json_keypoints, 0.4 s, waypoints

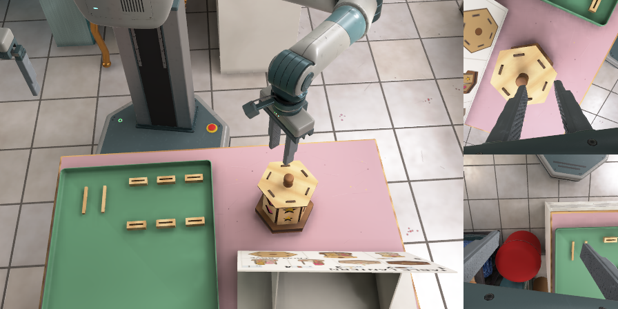R 495 -167 1148, 0 0 -100, 0 100 0, 128. L 554 478 1069, 1 0 -100, -76 -65 -1, 42. Base. Camera 1227 446 2055, -55 -7 -83, -11 99 -1
{"right": {"points": [494.8, -167.3, 1268.3, 494.5, -241.5, 1148.4, 494.6, -93.5, 1148.2]}, "left": {"points": [553.2, 478.0, 1188.6, 530.5, 458.1, 1068.4, 578.1, 498.4, 1068.9]}, "base": [0.0, 0.0, 0.000]}

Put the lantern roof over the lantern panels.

{"right": {"points": [494.7, -167.4, 1268.6, 494.4, -241.5, 1148.6, 494.4, -93.5, 1148.6]}, "left": {"points": [516.3, 446.3, 1213.7, 492.9, 426.2, 1093.7, 540.4, 466.5, 1093.8]}, "base": [0.0, -0.1, 0.000]}
